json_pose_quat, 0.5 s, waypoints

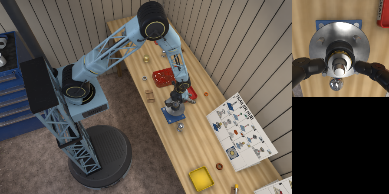R 618 -180 990, 2 1 -100, 99 -15 1, 48, tips 0 -37 158, 30 122 160, 0 34 160, -30 121 160. Base. Camera 73 -709 2212, 26 46 -85, 89 -45 3
{"arm": {"position": [0.618, -0.180, 0.990], "rotation": [0.003, 0.757, 0.653, 0.008], "gripper": 0.048, "thumb": [0.000, -0.037, 0.158], "index": [0.030, 0.122, 0.160], "middle": [0.000, 0.034, 0.160], "ring": [-0.030, 0.121, 0.160]}, "base": [0.000, 0.000, 0.000]}

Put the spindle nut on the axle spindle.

{"arm": {"position": [0.614, -0.145, 1.036], "rotation": [0.002, 0.728, 0.686, 0.005], "gripper": 0.049, "index": [0.030, 0.125, 0.157], "middle": [0.000, 0.035, 0.160], "ring": [-0.030, 0.125, 0.156]}}
